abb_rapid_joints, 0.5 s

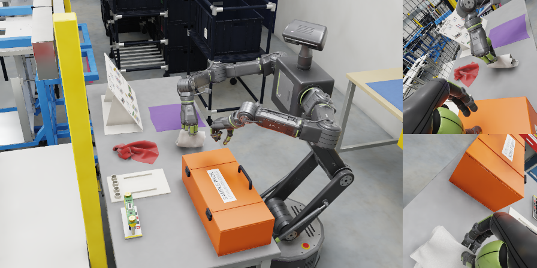R joints 77 15 -68 68 87 -82 -40, 539 -15 107, 0 -19 -98, 1 98 -19, 0, tips 16 42 123, 24 58 125, 6 56 124, -10 43 56, -22 42 51. L joints 117 68 -106 101 119 -59 -27, 482 263 239, 5 -7 -100, -58 81 -9, 21, tips 15 -29 125, 23 -65 126, 6 -65 125, -10 -40 66, -22 -39 59. Torso joints 418. Base. Camera 965 1687 1257, -22 -80 -55, -97 25 3
T_ROB_R: MoveAbsJ [77.1,15.3,-67.6,68.4,87.5,-82.2,-40.2], vmax, fine, tool0;
T_ROB_R: g_MoveTo 0.0;
T_ROB_R: Set_thumb [16.0,42.3,122.9];
T_ROB_R: Set_index [23.8,58.2,124.6];
T_ROB_R: Set_middle [6.4,55.8,124.3];
T_ROB_R: Set_ring [-10.1,42.7,55.8];
T_ROB_R: Set_little [-21.8,41.7,51.1];
T_ROB_L: MoveAbsJ [117.3,67.8,-106.1,100.5,119.1,-58.8,-26.6], vmax, fine, tool0;
T_ROB_L: g_MoveTo 21.4;
T_ROB_L: Set_thumb [15.2,-28.7,124.7];
T_ROB_L: Set_index [23.4,-65.2,125.7];
T_ROB_L: Set_middle [6.4,-65.1,125.4];
T_ROB_L: Set_ring [-9.8,-40.4,65.9];
T_ROB_L: Set_little [-21.7,-39.5,59.5];
Set_torso [417.7];
Set_base [0.0,0.0,0.0];

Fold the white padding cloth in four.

T_ROB_R: MoveAbsJ [77.4,14.1,-68.1,67.7,86.8,-82.3,-39.6], vmax, fine, tool0;
T_ROB_R: Set_thumb [17.6,57.3,116.7];
T_ROB_R: Set_index [22.3,50.2,121.6];
T_ROB_R: Set_middle [5.8,48.1,120.4];
T_ROB_R: Set_ring [-10.6,42.2,56.3];
T_ROB_R: Set_little [-21.4,41.7,51.1];
T_ROB_L: g_MoveTo 21.5;
T_ROB_L: Set_thumb [14.9,-28.2,124.6];
T_ROB_L: Set_middle [5.9,-65.2,125.4];
T_ROB_L: Set_ring [-9.8,-40.4,66.0];
T_ROB_L: Set_little [-21.5,-39.5,59.6];
Set_base [-0.1,0.0,0.0];
